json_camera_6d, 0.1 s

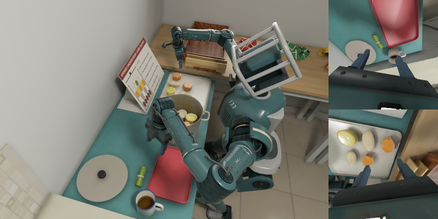R 101 -307 1432, 14 67 73, -12 -72 68, 75. L -36 147 889, -16 76 63, 63 57 -52, 74. Base. Camera 985, 3 -69 -73
{"right": {"position": [0.101, -0.307, 1.432], "rotation": [-0.982, 0.186, 0.019, -0.124, -0.720, 0.682], "gripper": 0.075}, "left": {"position": [-0.036, 0.147, 0.889], "rotation": [0.756, -0.318, 0.571, 0.634, 0.570, -0.522], "gripper": 0.074}, "base": [0.000, 0.000, 0.000]}

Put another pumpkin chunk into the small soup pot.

{"right": {"position": [0.097, -0.292, 1.476], "rotation": [-0.981, 0.191, 0.011, -0.133, -0.723, 0.678], "gripper": 0.075}, "left": {"position": [-0.036, 0.147, 0.889], "rotation": [0.756, -0.319, 0.572, 0.634, 0.571, -0.521], "gripper": 0.074}, "base": [0.000, 0.000, 0.000]}
